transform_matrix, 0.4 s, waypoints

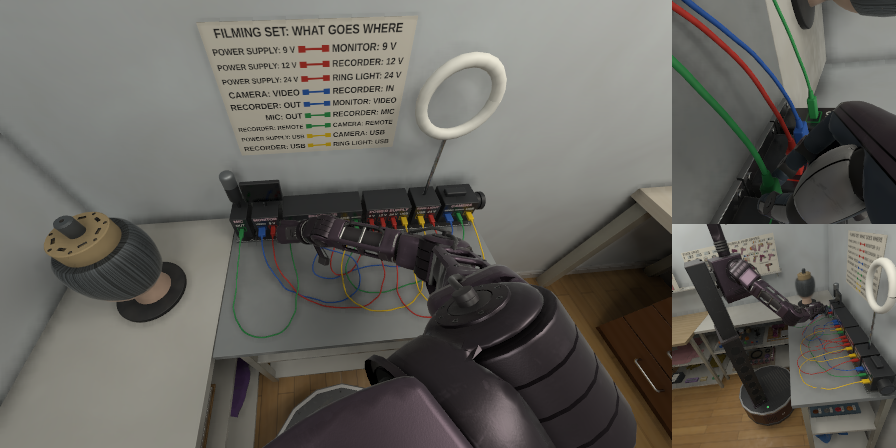R 564 -195 57, 56 -26 -78, 47 88 5, 2, tips 12 29 105, 13 49 106, 5 37 56, -9 35 49, -18 34 45. Base. Head -35 52. Camera 112 -46 701, 50 -35 -79, -58 -82 0
matrix: -0.677 0.475 0.563 0.564 0.398 0.879 -0.263 -0.195 -0.619 0.046 -0.784 0.057; gripper: 0.002; thumb: 0.012 0.029 0.105; index: 0.013 0.049 0.106; middle: 0.005 0.037 0.056; ring: -0.009 0.035 0.049; little: -0.018 0.034 0.045
base: 0.000 0.000 0.000
head: -0.614 0.908

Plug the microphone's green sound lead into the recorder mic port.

matrix: -0.678 0.474 0.562 0.570 0.399 0.879 -0.260 -0.199 -0.617 0.048 -0.785 0.058; gripper: 0.000; thumb: 0.013 0.036 0.103; index: 0.014 0.041 0.104; middle: 0.005 0.037 0.055; ring: -0.008 0.036 0.048; little: -0.017 0.034 0.045
base: 0.000 -0.001 0.000
head: -0.615 0.908
